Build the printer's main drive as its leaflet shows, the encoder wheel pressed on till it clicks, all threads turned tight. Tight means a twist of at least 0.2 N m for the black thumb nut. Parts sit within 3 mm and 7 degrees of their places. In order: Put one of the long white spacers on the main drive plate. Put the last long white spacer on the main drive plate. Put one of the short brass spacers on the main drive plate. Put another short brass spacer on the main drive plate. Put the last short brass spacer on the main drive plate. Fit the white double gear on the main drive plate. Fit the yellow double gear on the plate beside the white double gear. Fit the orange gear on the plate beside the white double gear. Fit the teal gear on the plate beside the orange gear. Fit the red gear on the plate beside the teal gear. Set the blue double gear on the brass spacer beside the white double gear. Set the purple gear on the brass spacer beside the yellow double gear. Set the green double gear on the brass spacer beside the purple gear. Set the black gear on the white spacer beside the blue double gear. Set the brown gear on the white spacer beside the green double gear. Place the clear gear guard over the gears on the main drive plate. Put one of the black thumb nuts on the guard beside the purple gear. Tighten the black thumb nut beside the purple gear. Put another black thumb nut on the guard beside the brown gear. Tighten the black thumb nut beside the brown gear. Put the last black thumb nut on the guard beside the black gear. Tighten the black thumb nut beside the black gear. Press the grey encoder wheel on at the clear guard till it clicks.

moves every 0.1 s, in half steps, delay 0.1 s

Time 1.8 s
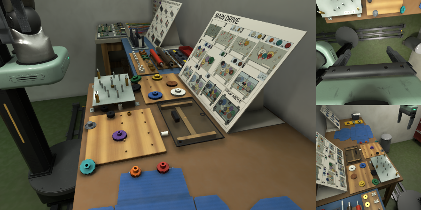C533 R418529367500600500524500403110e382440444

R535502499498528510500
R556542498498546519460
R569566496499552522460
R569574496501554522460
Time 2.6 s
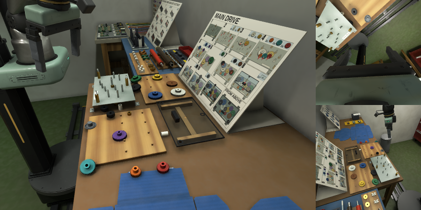C533 R439545367479597508467500406107e413454433

R567578497512556516460
R567578497514554516463
R567578497518554514500
R567576497518556511500
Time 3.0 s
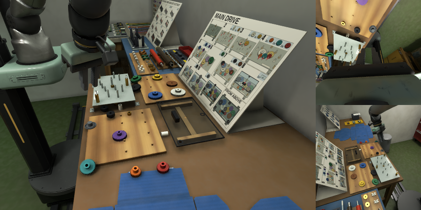C533 R456564366472592529427500432018e431475421

R565572496518554509500
R558564497516548506500
R543548498512536503500
R527530496509522500500
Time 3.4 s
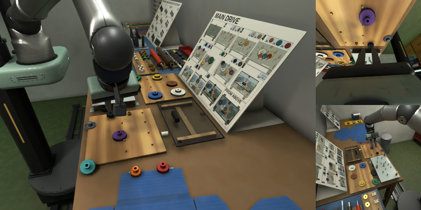C533 R470580366481584551406499466018e437497408

R513512499504512500500
hold
hold
hold
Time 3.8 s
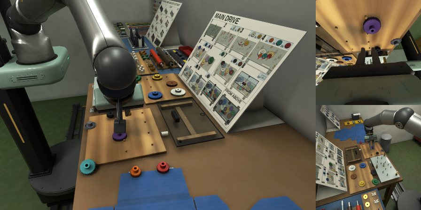C533 R474584366486582556403499476018e437503404

hold
hold
R497500512
R493500528
R489500547
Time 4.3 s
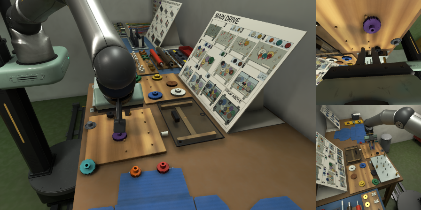C533 R474584366486582556403500476018e437502405

R485502558
R484504560e509456547
R485510553e509468542
R492520535
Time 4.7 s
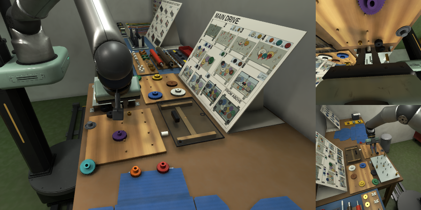C533 R470585378486582556403500476018e439492413

R497528512
R499528503
R499524503
R496514511
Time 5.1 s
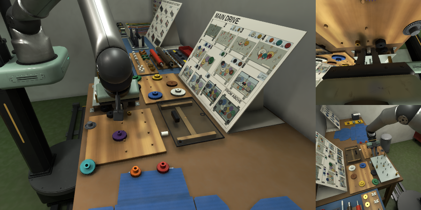C533 R469590383486582556403500476018e440492416

R497508517
R498502514
R499502507
R499502503
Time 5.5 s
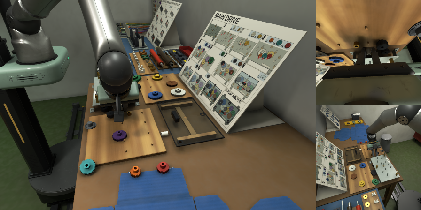C533 R469592386486582556403500476018e441492417

hold
hold
R500500500500500500490
hold
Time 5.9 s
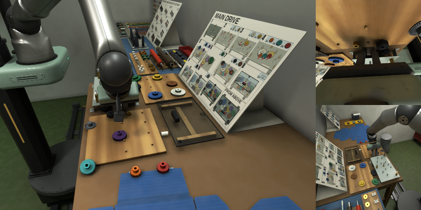C533 R468593386486582556403500476018e441492417

hold
hold
R501498497
R500498496
R501498493
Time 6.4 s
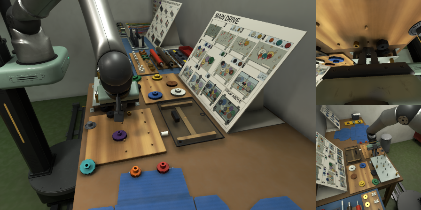C533 R469592386486582556403500476011e441492417

R503498492
R502496490
R501490488
R502480490
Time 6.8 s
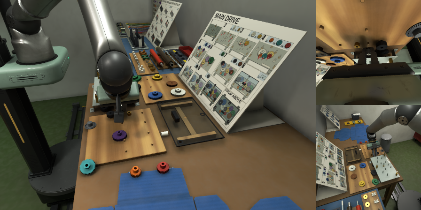C533 R469591384486582556403500476011e441492416

R502468495
R501446502500498500500
R497428512500496500500
R490434540500488500500
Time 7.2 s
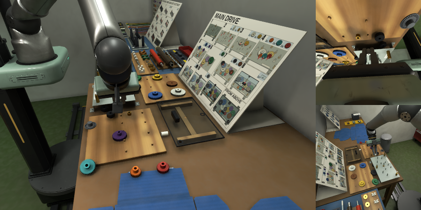C533 R469582383486582556403500475011e439489417

R483452568500480500500
R478468585500474500500
R475478589501472502500
R476484591501472502500
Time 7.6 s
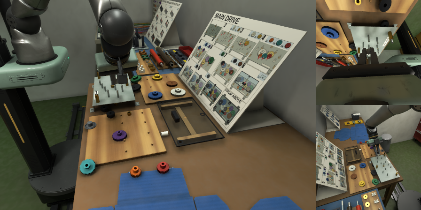C533 R466573396479582553407500463011e436475428

R476488591500474500500e487458566
R474496591500474500500
R476508591500474500500
R481516582500476500500
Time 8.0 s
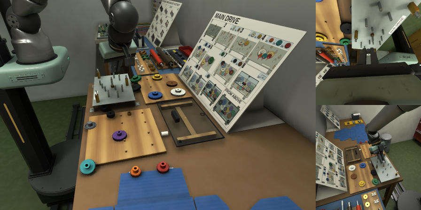C533 R459571419467582547418500442011e432466442

R482518570500478500500
R486514551500484500500
R493510532501490502500
R498504514
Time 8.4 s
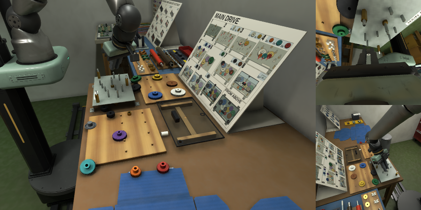C533 R456574433461582541428500431011e430462450

hold
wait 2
R500500500
hold
R498506501
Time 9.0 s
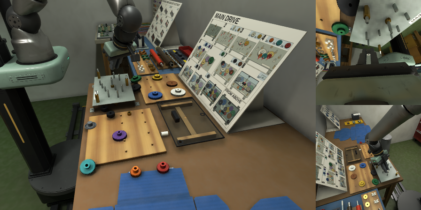C533 R456574434460582541428500430011e431463451

R496514500
R496518500
R497518499
R500520500
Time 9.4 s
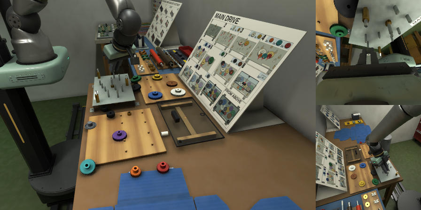C533 R455577434460582541428500430011e432464451

R500524500
R500528500
R500528500
R500520500
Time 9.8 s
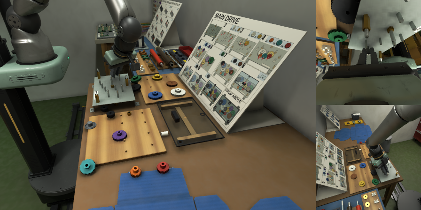C533 R455583434460582541428500430011e434466450

hold
hold
hold
R500500500499500498510
R500500500500500500506
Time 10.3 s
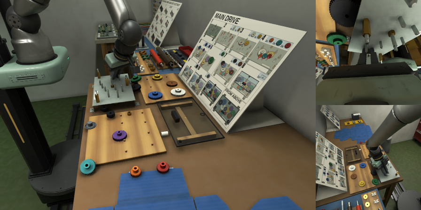C533 R455585434460582541428500430011e436468450

R500500500500500500500
hold
hold
hold
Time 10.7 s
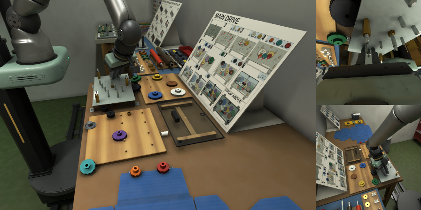C533 R455585434460582541428500430017e435468450

R500482500
R501460497
R509438482495494494500
R521432466488486488504
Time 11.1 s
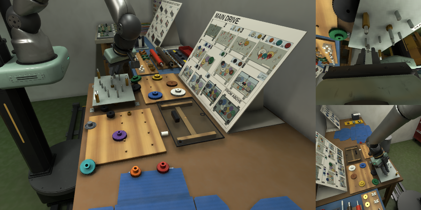C533 R455579433460582540429500430017e433465450

R539456438478478477500
R556490412473470466500
R562506401472464460500
R563512398472464458500
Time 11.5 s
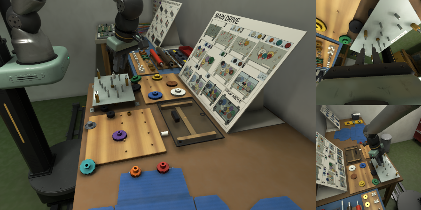C533 R465571417473594519443501418021e427459451

R563518398474464455500
R564524400478464453500
R562524401482466453500
R562524401486466451500
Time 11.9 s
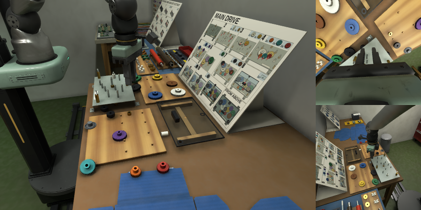C533 R479575395504600499468500405021e425459444

R562524401490466450500
R558524402492466451500e467532378
R555522406496468453500
R555522410499468454500
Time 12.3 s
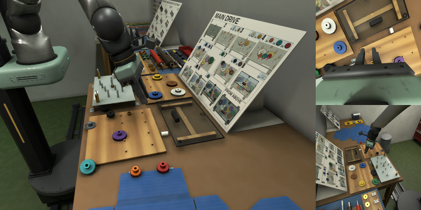C533 R491580377536593498491501400021e420463422

R552518414501470455500
R549516420502474457500
R537510437503480468500
R523506459503488479500
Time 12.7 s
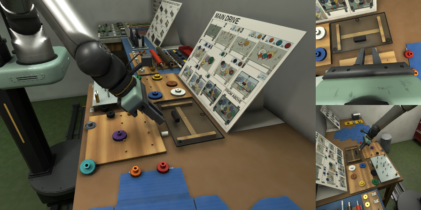C533 R503585356564576510516500401021e410480393

R512504483503494488500
R504504494
hold
hold
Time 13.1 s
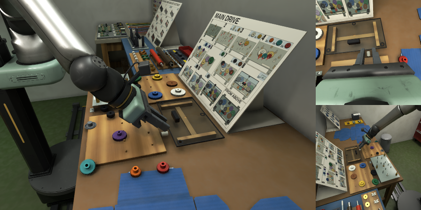C533 R506585353569571514520500402021e407488386

R498510501
R499522503
R499526503
R500524500
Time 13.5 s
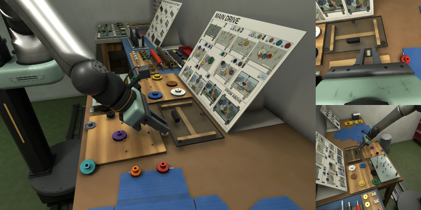C533 R506588353569571514520500402021e407489385

R500520500
R500516500
hold
hold
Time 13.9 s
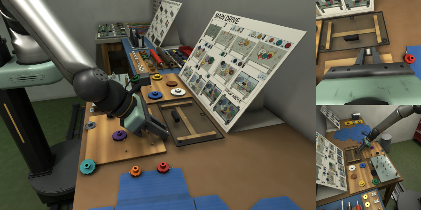C533 R506592353569571514520500402021e407492384

R500500500500500500488
hold
hold
hold
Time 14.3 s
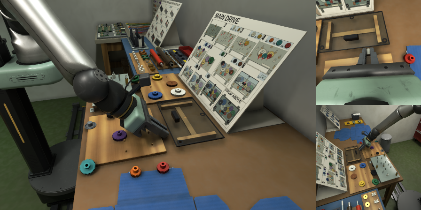C533 R505592353569571514520500402011e407492384

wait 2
R500484500
R499464503498500501500
R488448512497502512500
R476444524496504524500
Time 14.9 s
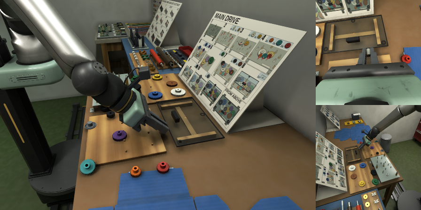C533 R505587353568572514520500402011e407490385

R465458534495506536500
R454480539493508543500
R452490544493508547500
R450492543494510549500
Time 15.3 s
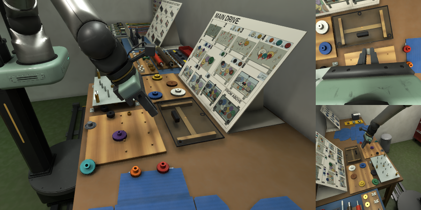C533 R497579361547588507515500401011e414474402

R451492543494510549500
R451494543496508548500
R451494543496508548500
R450494543496510548500
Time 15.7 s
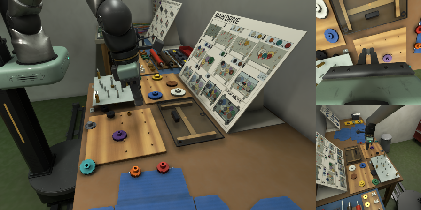C533 R486577370513599502508501400011e424468421

R450494545499510549500
R451494543499508549500
R451494543499508549500
R450494543501510548500
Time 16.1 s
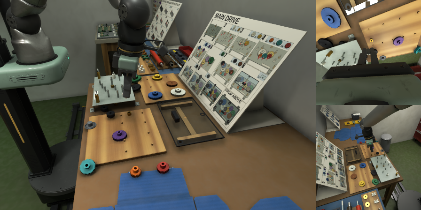C533 R475576380478597500501500400011e432470432

R451496543501510550500
R453496542503508549500
R455496541503508545500e535536523
R459498535503508539500
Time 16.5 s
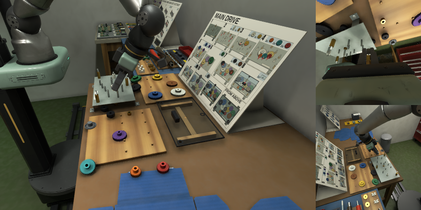C533 R464574389444583504493500400011e440476438

R471500527503506530500
R482500517502504519500
R491500509
R496500502502500504500
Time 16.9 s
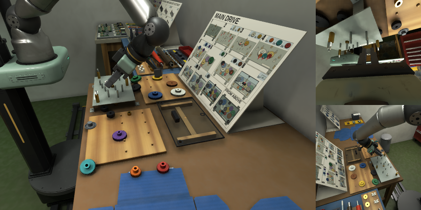C533 R459574394430571507489499401011e444481441

hold
hold
R500512500
R500524500
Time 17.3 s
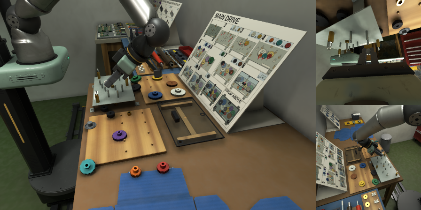C533 R458574394429570507490500401011e445482441

R500524500
R498518501
R500520500
R500526500
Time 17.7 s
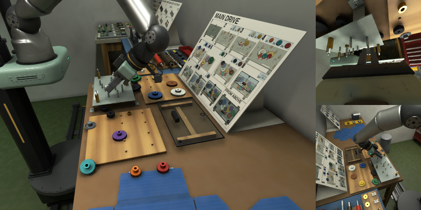C533 R458579394429570507490500401011e446484440

R500524500
R498522501
R498514501
hold
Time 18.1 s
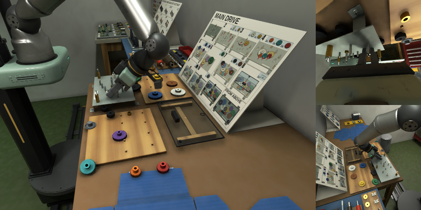C533 R458584394429570507490500401011e448487439

hold
R500500500500500500506
hold
hold
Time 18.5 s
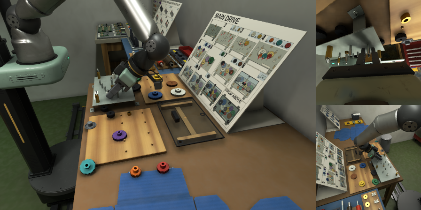C533 R458584394429570507490500401017e448488439

hold
R500484500
R499466498499500498500
R506448493498500492500
R516442486499502483500
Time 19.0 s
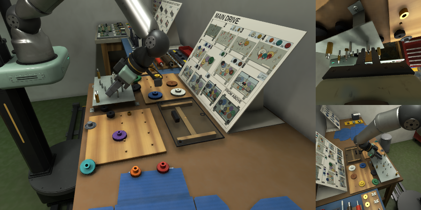C533 R458582394430571507490500401017e446485440

R524466476497504470500
R533500467495506460504
R539518462493506457500
R539524460492506455500
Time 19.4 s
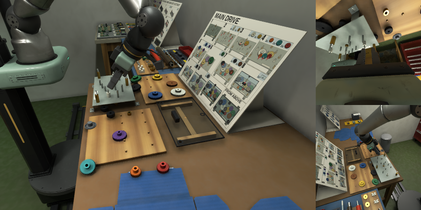C533 R462573390443582507488500401017e440476438

R537524461492506455500
R538524463492506455500
R537524465493506457500
R530520470494504463500
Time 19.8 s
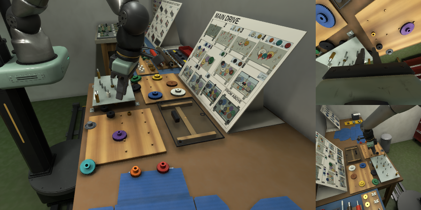C533 R471578382474596504483500401021e434471433

R523514478494502474500
R516508486497502484500
R506504493498502492500
R501500497
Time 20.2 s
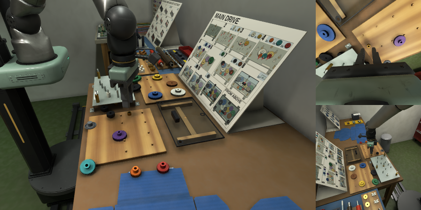C533 R477583376499600501480500402021e430469429

hold
hold
R498512501
R498524501
